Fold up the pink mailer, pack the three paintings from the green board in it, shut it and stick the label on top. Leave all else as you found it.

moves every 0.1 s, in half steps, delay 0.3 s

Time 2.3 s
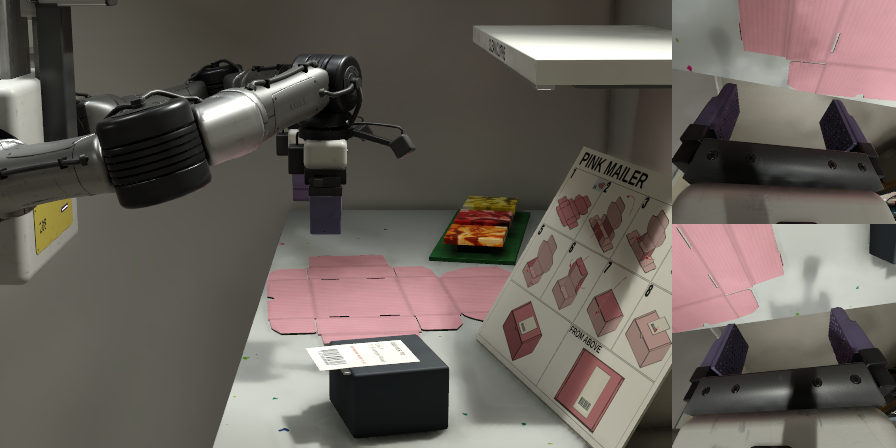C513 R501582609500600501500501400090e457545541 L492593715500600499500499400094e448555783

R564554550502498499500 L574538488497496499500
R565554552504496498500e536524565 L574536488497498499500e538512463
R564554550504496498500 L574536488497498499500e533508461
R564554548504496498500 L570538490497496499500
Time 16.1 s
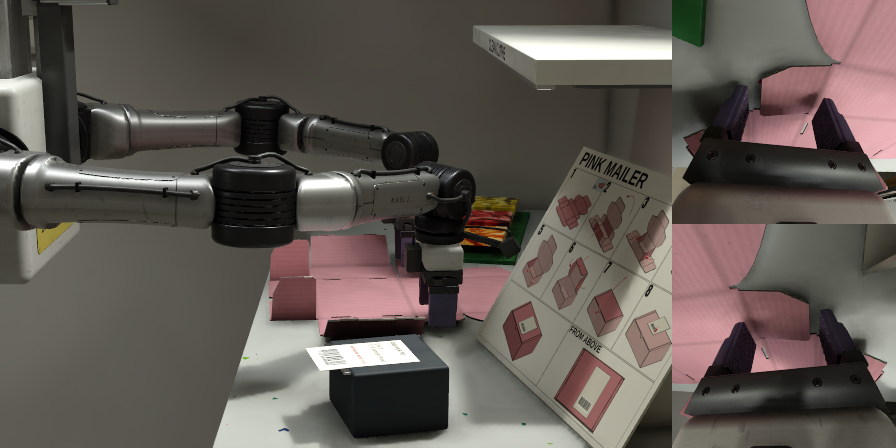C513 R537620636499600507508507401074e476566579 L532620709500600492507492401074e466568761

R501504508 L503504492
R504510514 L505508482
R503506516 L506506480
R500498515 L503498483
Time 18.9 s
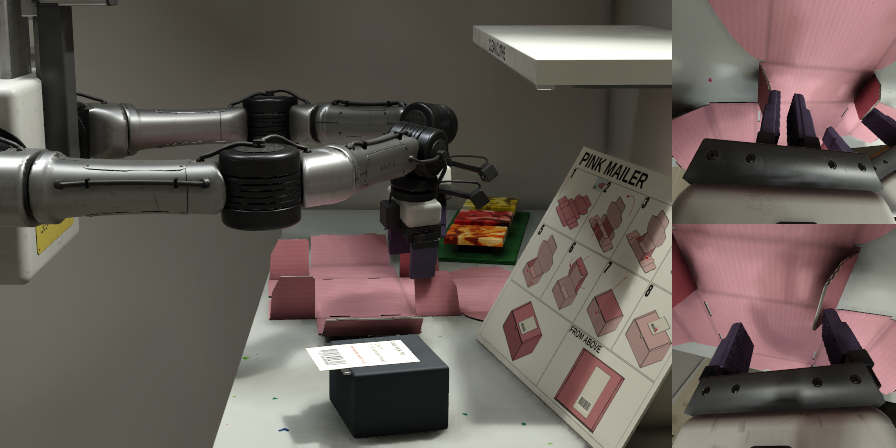C513 R527607662499599515536515408080e478562590 L542604696506598479506478403003e472564751

R452532524489464496500e501508511 L525514511507498481500
R447536529490464498500e502510519 L518522511507498486500
R448540530488466499500e502512523 L509538511505500491500
R452536529490468498500e502508523 L504544509
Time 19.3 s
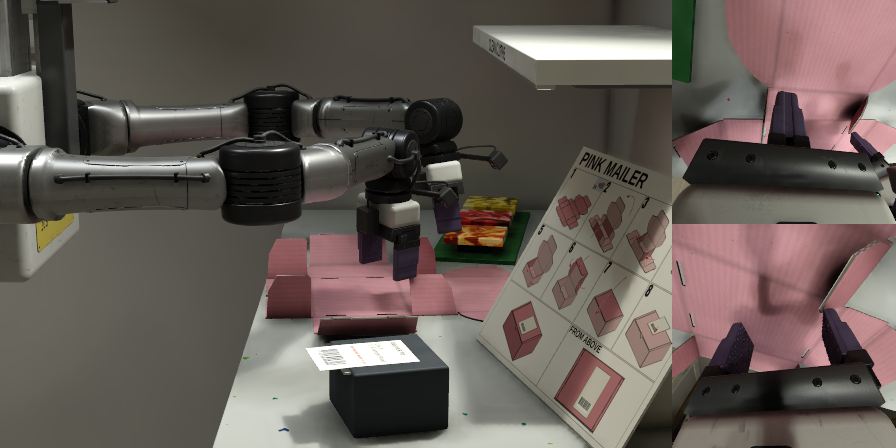C513 R519610665500600508557506418080e478561590 L548603699517597485504484401000e472562750

R471522518496480500500e500506515 L501532506
R490506507498492501500
R500500500
hold
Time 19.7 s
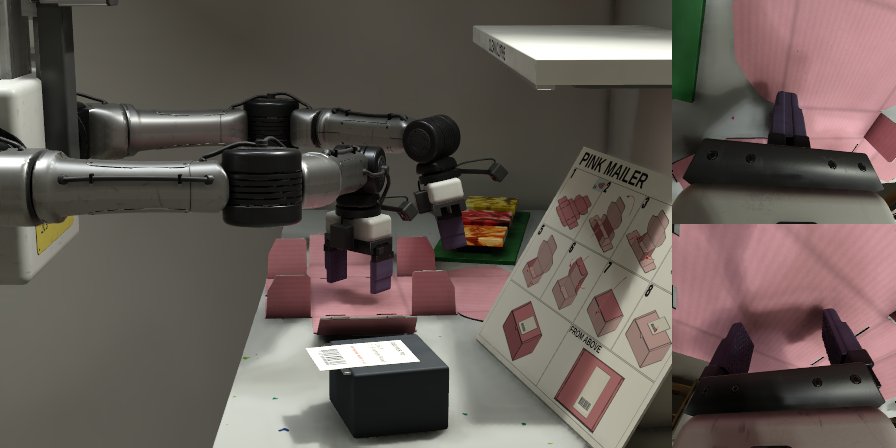C513 R508619671500600501576500434080e478564595 L550612701522597488504487401000e471567751

hold
hold
R498462501500502500500 L498462501
R497430503e499482498 L496432502500502500500e498462505
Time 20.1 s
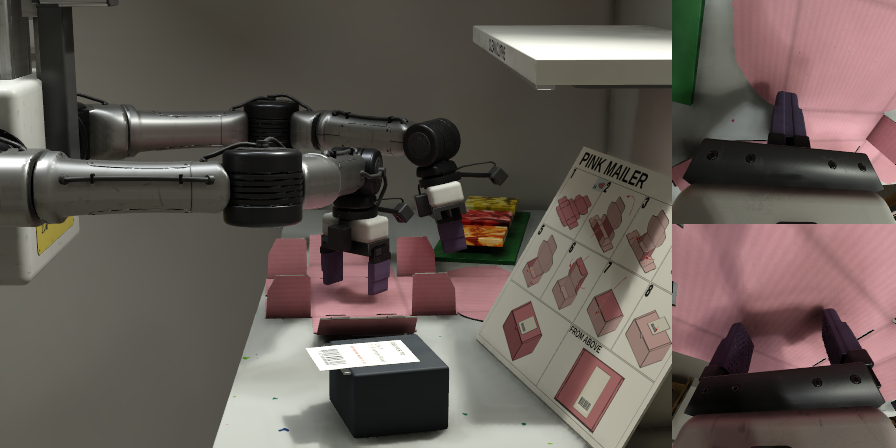C513 R508619671500600500576500435080e478564596 L550612701522597488504486401000e471567751

R496448511500502500500e499470503 L496450506e493470508
R491500513500502500500 L493500510500502500500
R489540509 L493542508
R493560503 L495560502
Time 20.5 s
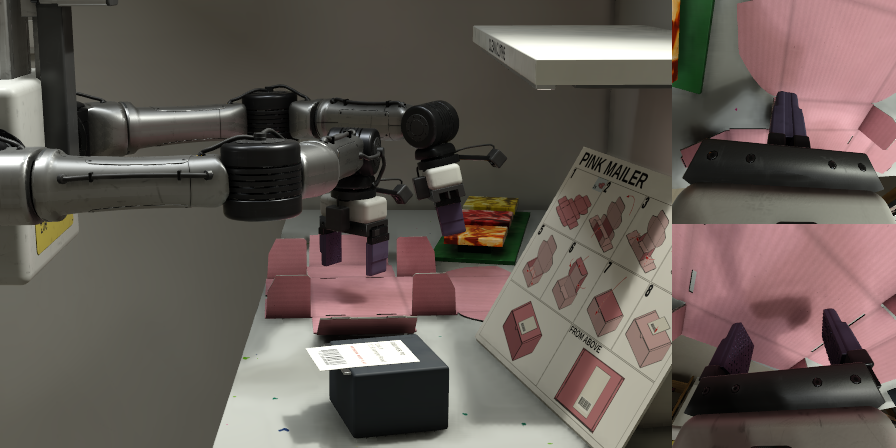C513 R507610672500600501575500434080e478561595 L550603701522597487503486401000e471563752

R500544500 L497542499
L500514500
L503500501
hold
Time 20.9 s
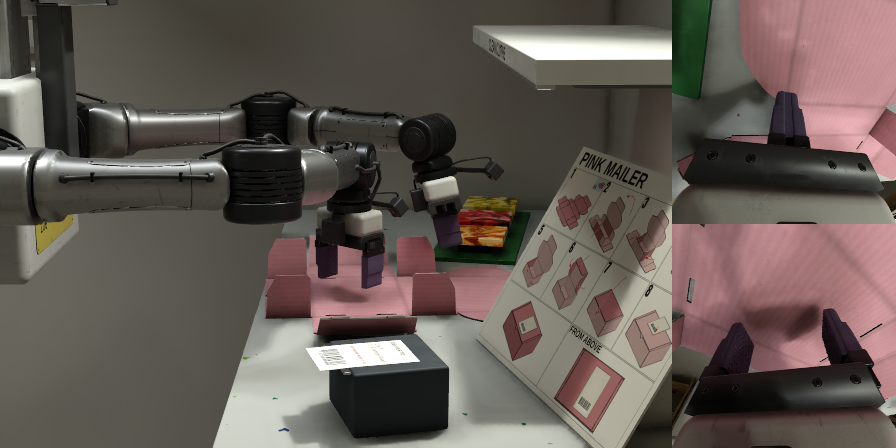C513 R506618673500600500575500434080e478564597 L548612702522597487502486401000e470566753

R499502498
R499516498 L499504498
R497530499498502501500 L497508499499500503500
R495532498 L493510499
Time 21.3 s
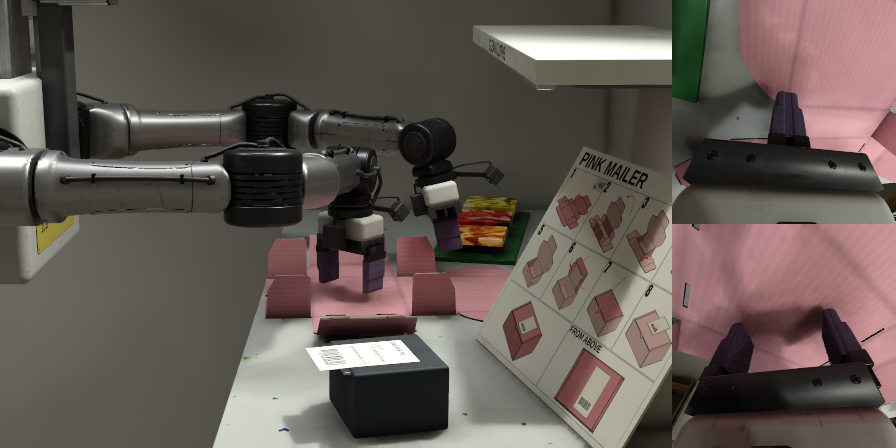C513 R506619674500600500575500434080e478564597 L548612702522597487502486401000e470567754

R493526499 L487506500
R492526497500500500500 L478492499
L466478498
L459468497500500496500
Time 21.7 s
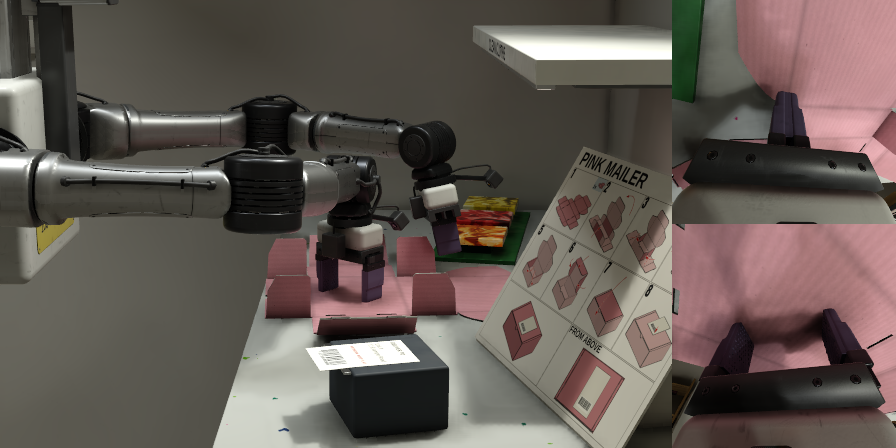C513 R506622673500600500574500433080e478566597 L548613702521597487503486401000e470567754

L451468494501500493500e482478537
L439472492500500491500e475476542
L430480492500500491500
L422490492501502488500
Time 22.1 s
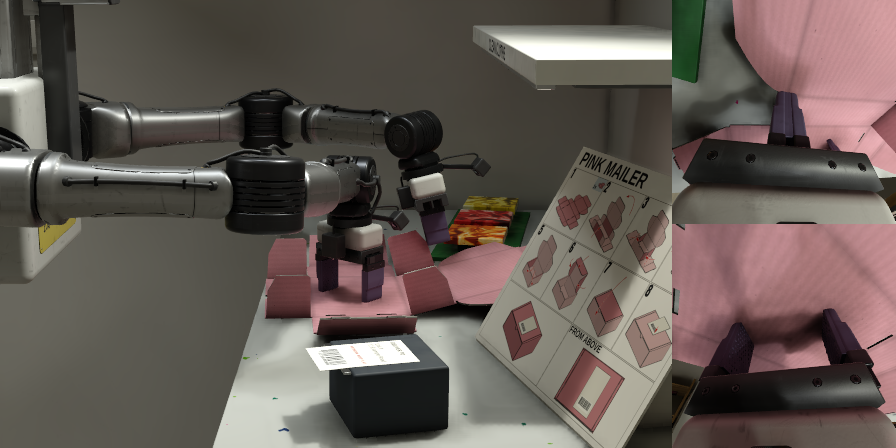C513 R506622673500600500574500433080e478567596 L541606702525596487502486401000e467564761

L419500491501502484500
L417516492501500482500
L422524492500500485500
L426504501499500503500
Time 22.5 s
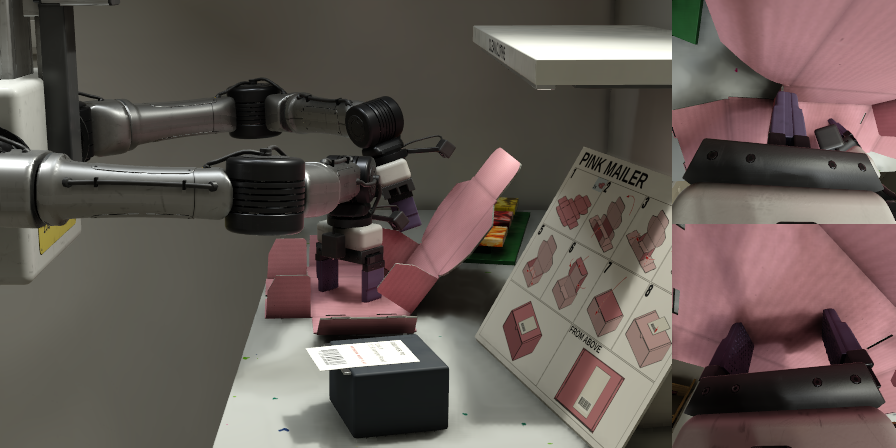C513 R506622673500600500574500433080e478567596 L527602700536593488500487401000e460561770

L425478508499500522500
L413474507500500529500e483474516
L398488498500500529500e483480516
L389500493498500529500e480488520
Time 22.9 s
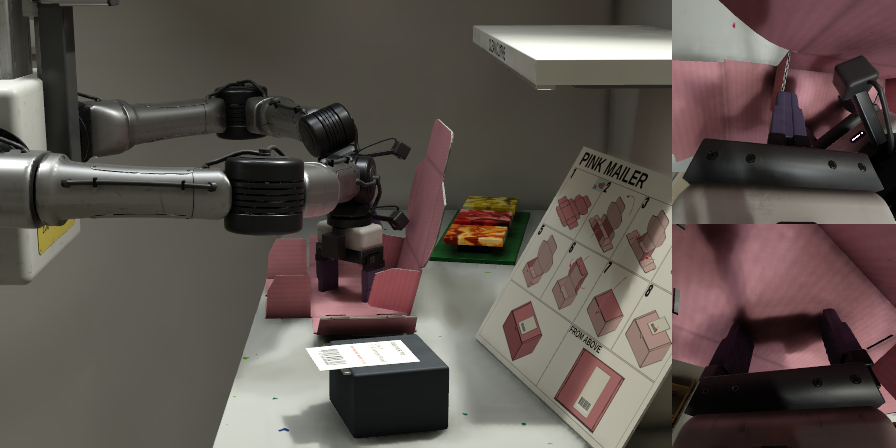C513 R506622673500600500574500433080e478567597 L514602700538592488500487401000e456563776

L387504492497500528500
L387508494499500527500
L391510492498500525500
L404522493499500522500
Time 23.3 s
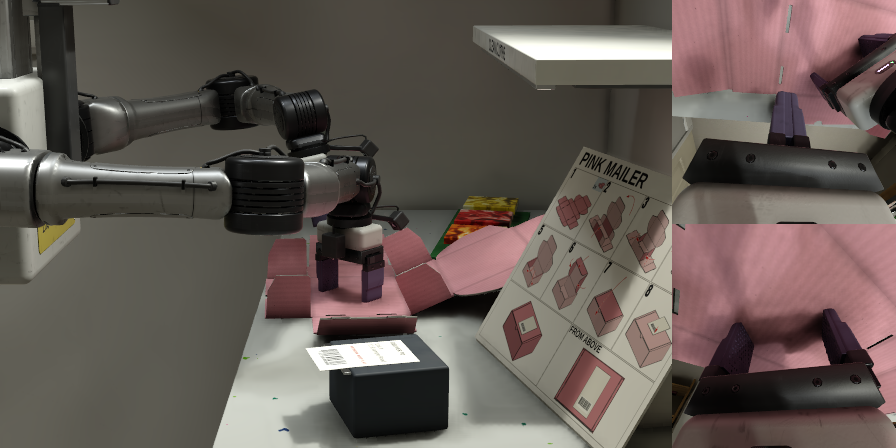C513 R506622673500600500574500433080e478567596 L490600699517598487503486401000e451559781

L419536495499500518500
L441556496
L463570497500500504500
L488550499
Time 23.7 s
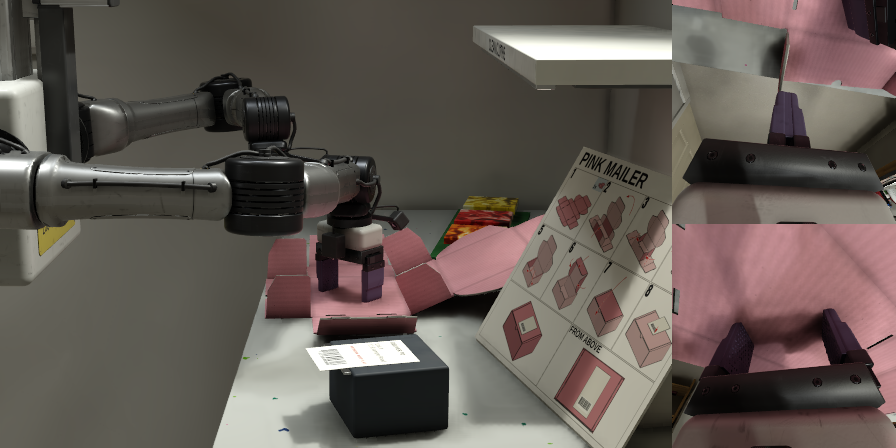C513 R506622673500600500574500433080e478567596 L473603698504599486505486401000e449560783

L506518499
L517488499e506484495
Re499506498 L523474498
L533464500500500504500
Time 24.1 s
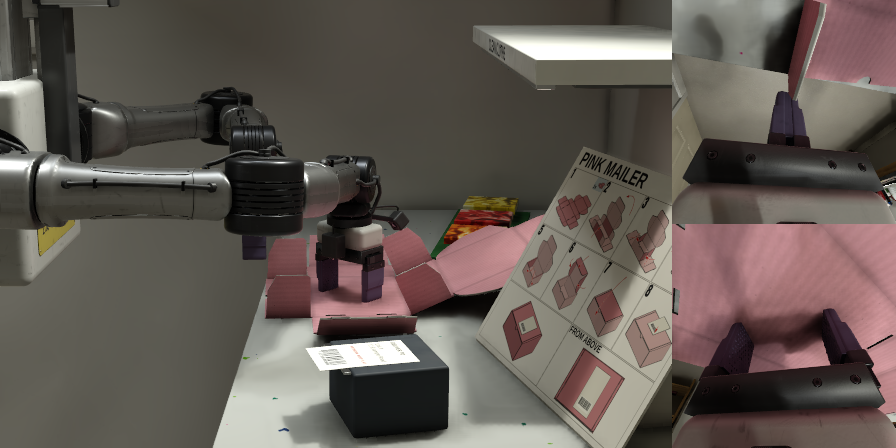C513 R506622673500600500574500433080e478567597 L468614698501599486505486401000e448567784

L542464501499500507500
L555466499500500509500
R492526497 L565472499501500511500
L572484498500498513500
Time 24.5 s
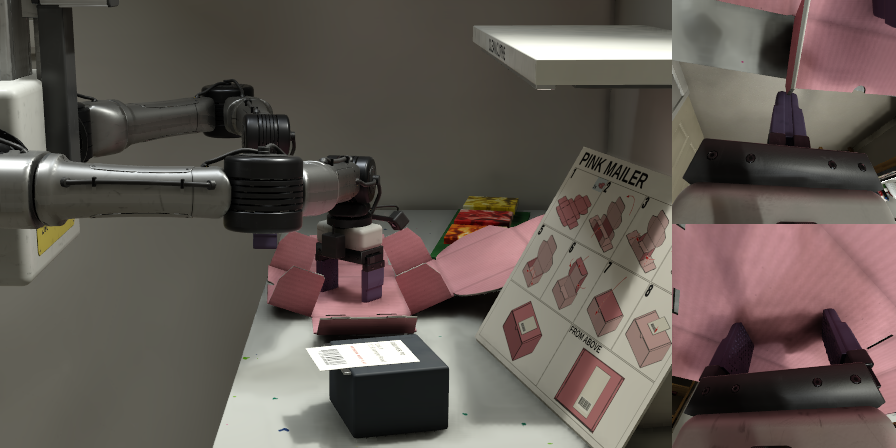C513 R506622673500600500574500433080e478566597 L474607698497599486505486401000e450562782

L574496499500498513500
L566508501499500512500
R494520496498498501512 L555516501500500509500
R495488498498486501500 L531516501500500504500
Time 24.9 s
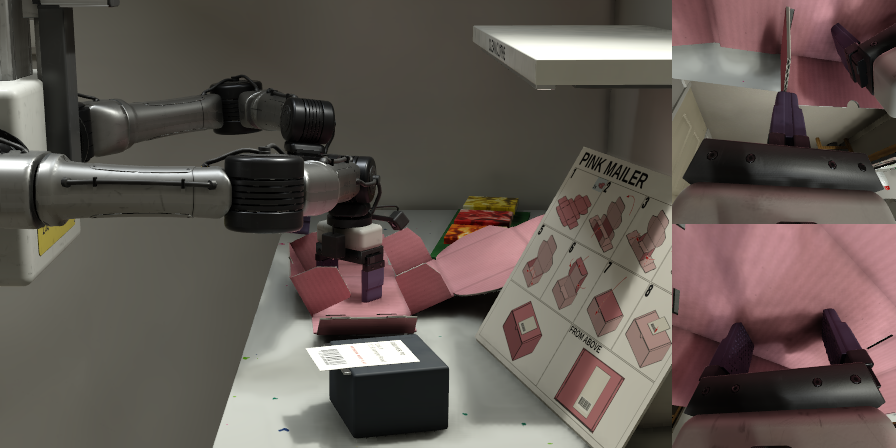C513 R506622673500600500574500433080e478566597 L486603698489598485507486401000e454561778

R499450498500470500500 L510508498
R510420493500464500500 L499504498500500500500
R520418480500464500500e499450489
R530428464500466500500
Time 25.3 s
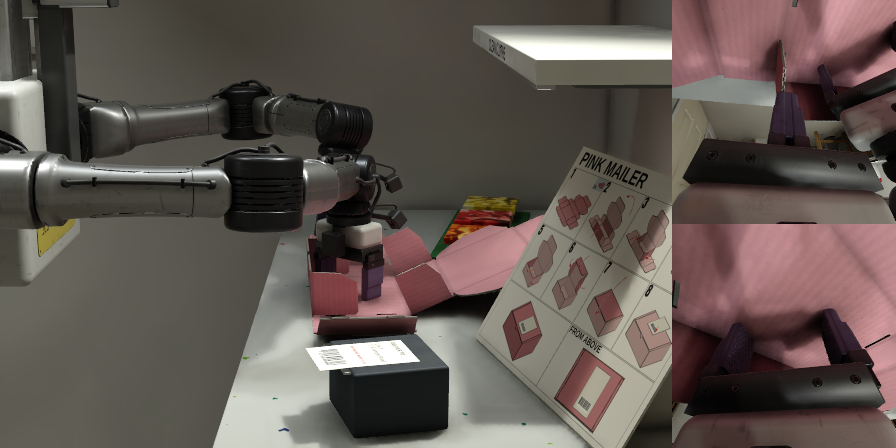C513 R505620673500600500579500438080e478566597 L496605698483597485508486401000e458563773

R535440451500466500500
R541456444500464500500
R545468440500464500500
R547486439500466500500
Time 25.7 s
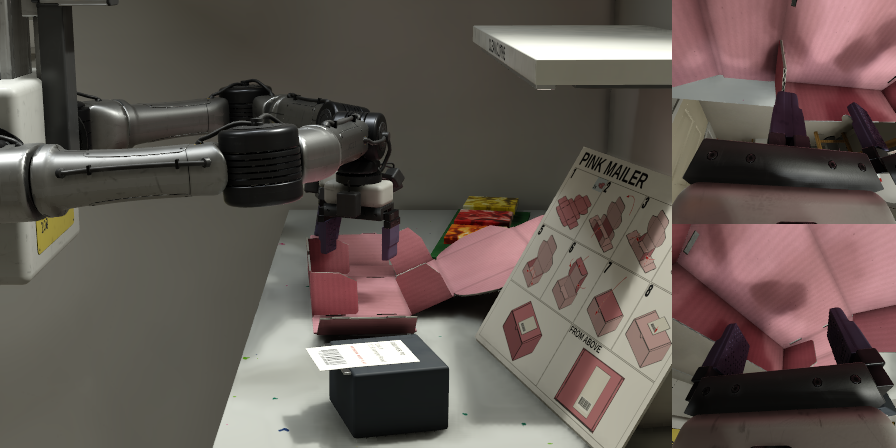C513 R510603668500600500592500461092e478556594 L496605698483597485508486401000e459562773

R548498441500466500500
R550506442500466500500
R548510445500466500500
R530508464500478500500
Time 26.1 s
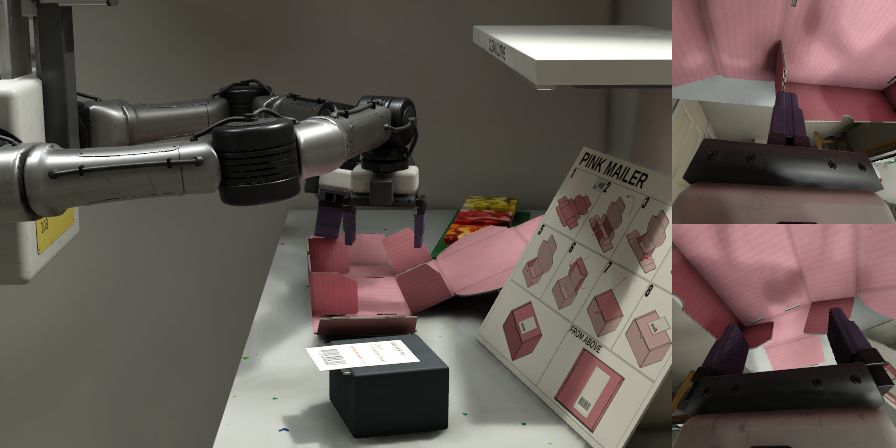C513 R521598653500600500599500490092e477555585 L496605698484597485508486401000e458562773

hold
R501500502499500498500 L498504501
hold
hold
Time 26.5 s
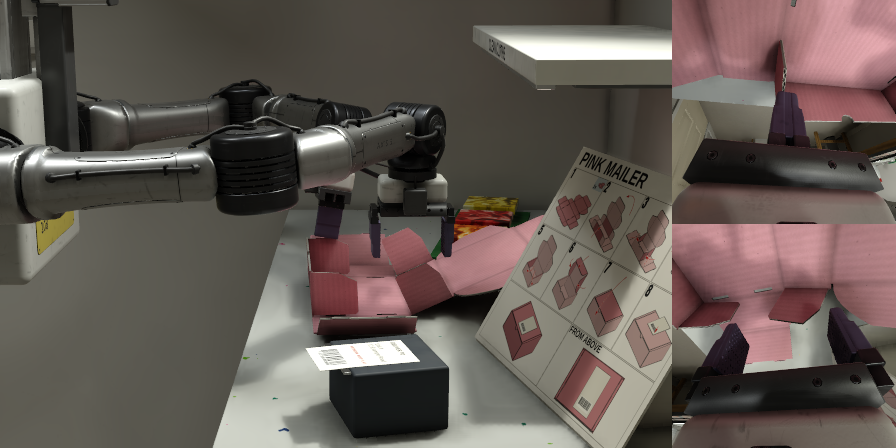C513 R528599646499600500600501506092e476556582 L496605698484597485508486401000e458562773

R517522499
R532546498e503516521
R523562498
R504554498
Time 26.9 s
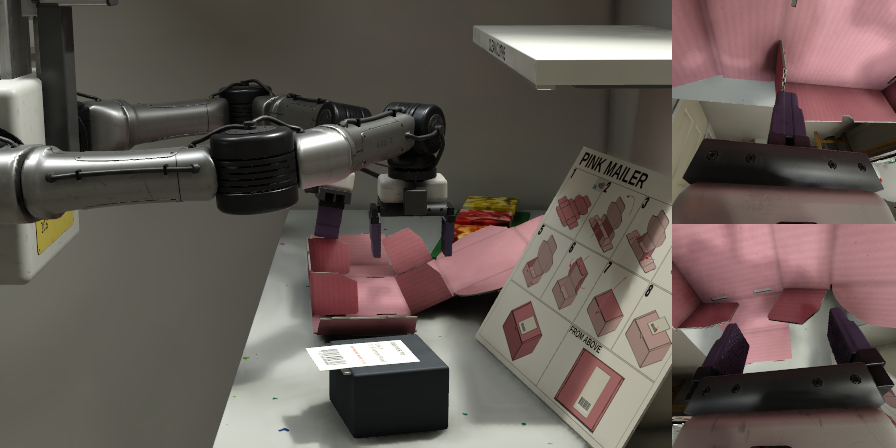C513 R529599646500600500600500506092e477556583 L496605698484597485508486401000e458562773

R479520498
R462482498
R452468496
R448476497500500500497
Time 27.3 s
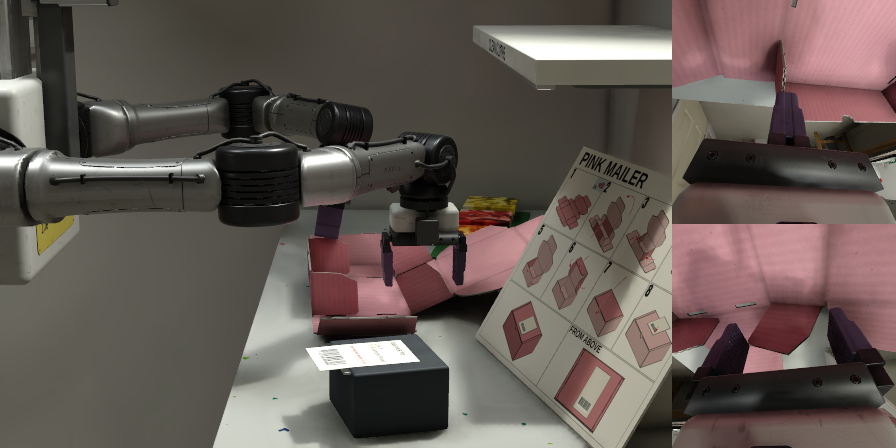C513 R531610646500600500600500505092e477561584 L496605698484597485508486401000e459562773

R446488496
R446498496
R447508495
R450514496499500503491e494498477
